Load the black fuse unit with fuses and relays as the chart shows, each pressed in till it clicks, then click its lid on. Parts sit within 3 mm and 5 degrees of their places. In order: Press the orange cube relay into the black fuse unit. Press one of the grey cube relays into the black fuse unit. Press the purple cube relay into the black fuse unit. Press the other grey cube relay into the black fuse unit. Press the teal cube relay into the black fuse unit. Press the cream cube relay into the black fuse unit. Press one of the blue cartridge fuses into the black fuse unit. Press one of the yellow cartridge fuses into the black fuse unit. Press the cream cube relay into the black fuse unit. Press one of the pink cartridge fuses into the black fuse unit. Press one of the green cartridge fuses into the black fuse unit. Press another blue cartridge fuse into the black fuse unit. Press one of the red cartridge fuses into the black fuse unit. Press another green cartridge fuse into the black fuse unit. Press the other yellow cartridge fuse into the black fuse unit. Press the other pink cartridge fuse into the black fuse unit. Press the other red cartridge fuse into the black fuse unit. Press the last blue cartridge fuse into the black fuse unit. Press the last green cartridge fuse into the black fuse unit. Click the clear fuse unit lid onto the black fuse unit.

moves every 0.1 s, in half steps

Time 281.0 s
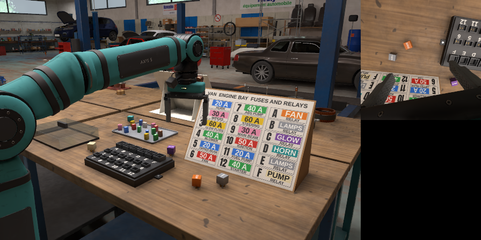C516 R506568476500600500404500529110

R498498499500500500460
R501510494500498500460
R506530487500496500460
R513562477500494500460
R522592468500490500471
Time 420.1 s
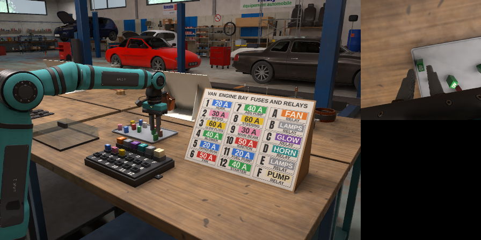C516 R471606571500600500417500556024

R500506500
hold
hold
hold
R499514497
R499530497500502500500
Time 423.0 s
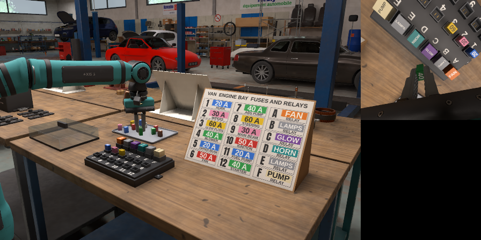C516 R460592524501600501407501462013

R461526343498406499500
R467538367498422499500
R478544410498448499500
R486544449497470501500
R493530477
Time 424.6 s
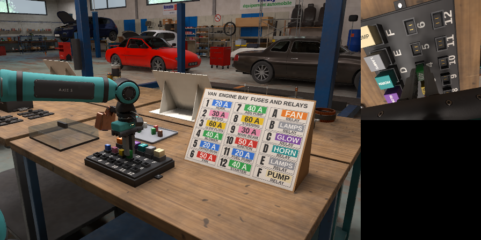C516 R454605499501600500438501421013

R498528499
R498528499
hold
R498516499
R498506499
R498496499
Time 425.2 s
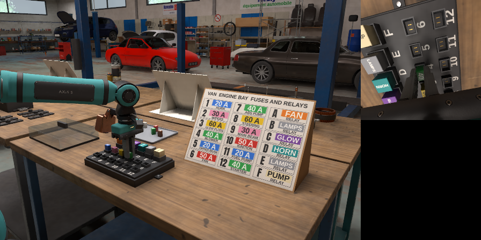C516 R454607499501600500438501421013

R498494499
hold
hold
hold
R498498499500500500510
R498500499500500500509
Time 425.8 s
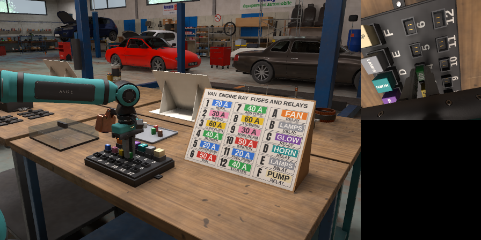C516 R454607499501600500438500421023

hold
R498498499
R498496499
R498490499
R498470499
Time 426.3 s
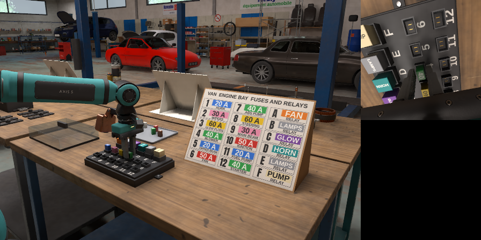C516 R454606499500600500438500421022

R497450507500502500508
R489438537
R480438575500506500500
R472452617500508500500
R465468645500510500500
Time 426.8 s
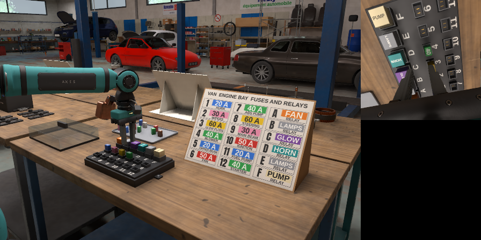C516 R451596511501600499436500423030

R461482663502510501500
R459492671502510501500
R458494675502512501500
R458498675502512501500
R458498675502512501500
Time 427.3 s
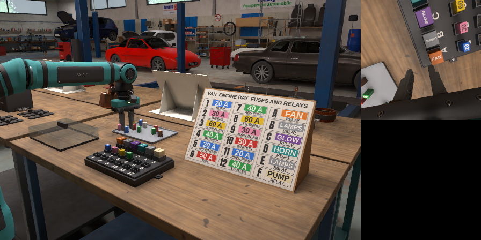C516 R444594544501600499430500429030

R458498675502510501500
R458498675503510499500
R458502675503512499500
R458508675502512501500
R459518671502512501500
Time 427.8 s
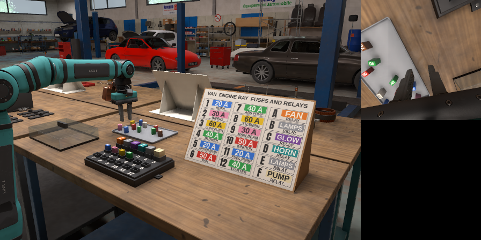C516 R436595579501600499424500435030

R463538655502510501500
R467554631502508501500
R478560589
R488556550
R495538520
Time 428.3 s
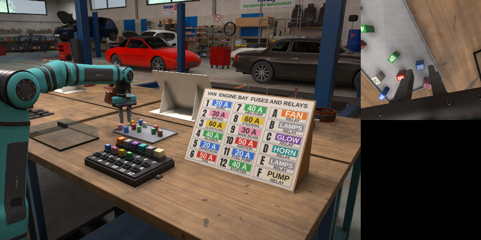C516 R431605600500600499422500438030

R497520505
hold
hold
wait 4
R502498496
hold
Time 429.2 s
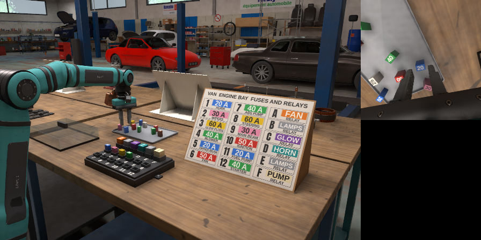C516 R431607600500600500422500438030

R502496496
hold
hold
R499514497503502499500
R499532497
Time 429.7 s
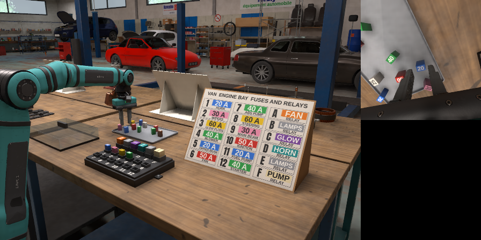C516 R431607600500600500422500438030

R499542497
R501538498
R501524498
hold
R499502497
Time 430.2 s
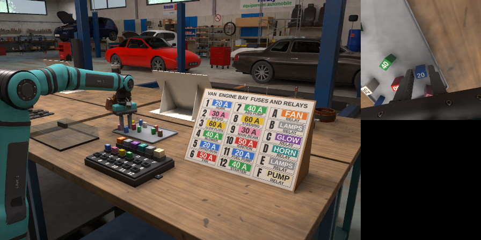C516 R431614600501600500421501438030

R499500497500502500470
hold
hold
hold
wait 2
R500472496
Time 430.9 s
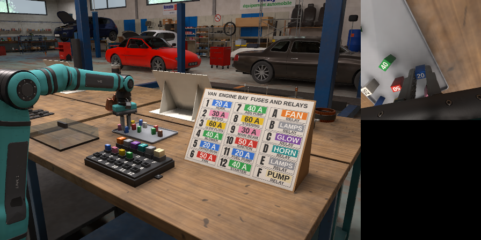C516 R431614600501600500421501439019

R502442490500502500500
R509404467500510500500
R516384437500520500500
R528394398500534500500
R537414369500546500500
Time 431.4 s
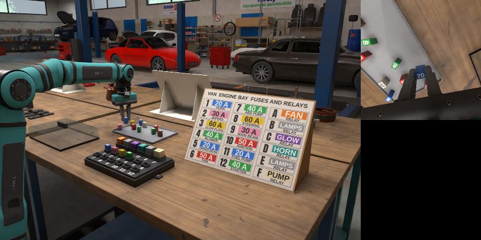C516 R433598592501600501416501446019

R543446348500554500500
R546470336500558500500
R546486332500558500500
R547494330500558500500
R547498330498558499500
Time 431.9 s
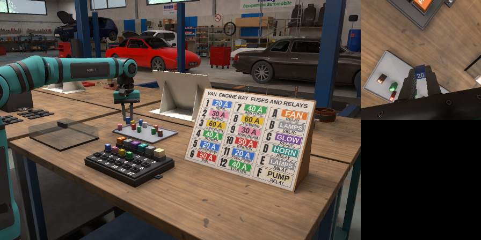C516 R442592562500600501402500482019

R547498330498560499500
R547498330498560499500
R548498328498560499500
R548500328498560499500
R548502328498560499500
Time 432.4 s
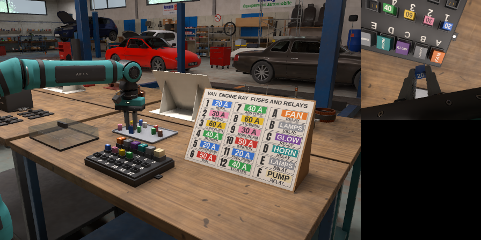C516 R452591529500600501402500522019

R545506329498560499500
R545512333498558499500
R539524351498552499500
R535536375496544498500
R522542415496528498500
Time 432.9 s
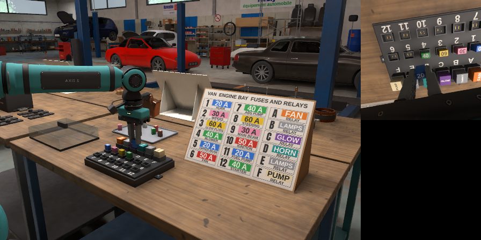C516 R460595498500600502418499557019

R512542450496516498500
R506530478
R502516492
R499506497500500500500
hold
